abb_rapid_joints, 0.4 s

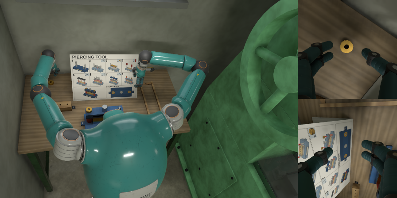R joints 95 77 -74 122 94 -83 -107, 419 -221 204, 20 1 -98, -97 11 -20, 54, tips 0 -36 146, 12 34 147, -12 35 147. L joints 84 35 -65 38 73 -75 130, 686 260 69, 25 7 -97, 33 -94 1, 53, tips 0 36 146, 12 -34 147, -12 -35 147. Torso joints 486. Base. Camera -430 243 1216, 52 -37 -77, -38 -91 18
T_ROB_R: MoveAbsJ [95.5,77.0,-73.7,121.8,94.1,-82.6,-107.4], vmax, fine, tool0;
T_ROB_R: g_MoveTo 53.8;
T_ROB_R: Set_thumb [0.0,-36.3,145.5];
T_ROB_R: Set_index [11.5,34.2,147.1];
T_ROB_R: Set_middle [-11.5,34.9,146.7];
T_ROB_L: MoveAbsJ [83.7,34.5,-64.7,37.6,72.7,-74.8,129.7], vmax, fine, tool0;
T_ROB_L: g_MoveTo 53.3;
T_ROB_L: Set_thumb [0.0,35.8,145.6];
T_ROB_L: Set_index [11.5,-34.4,146.8];
T_ROB_L: Set_middle [-11.5,-34.9,146.7];
Set_torso [485.7];
Set_base [0.0,0.0,0.0];

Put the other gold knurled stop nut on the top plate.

T_ROB_R: MoveAbsJ [95.4,77.0,-73.7,121.7,94.1,-82.6,-107.5], vmax, fine, tool0;
T_ROB_R: g_MoveTo 53.9;
T_ROB_R: Set_thumb [0.0,-35.6,145.9];
T_ROB_R: Set_index [11.5,34.5,147.2];
T_ROB_R: Set_middle [-11.5,35.4,147.0];
T_ROB_L: MoveAbsJ [83.2,34.0,-64.9,37.2,72.0,-73.9,130.5], vmax, fine, tool0;
T_ROB_L: g_MoveTo 52.0;
T_ROB_L: Set_thumb [0.0,33.4,145.6];
T_ROB_L: Set_index [11.5,-32.0,146.9];
T_ROB_L: Set_middle [-11.5,-32.5,146.7];
Set_base [0.0,-0.2,0.0];
